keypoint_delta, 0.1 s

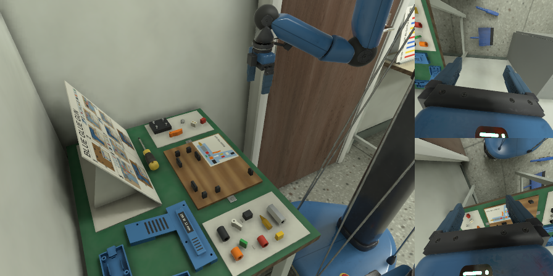R 177 440 865, 0 100 0, 37 0 -93, 94. L 217 421 95, 0 100 0, 37 0 -93, 94. Base. Camera 1432, -1 62 78, 100 1 0

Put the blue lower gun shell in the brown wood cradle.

R495502502501501500501500500 L495500502502500500502501500 B521478500
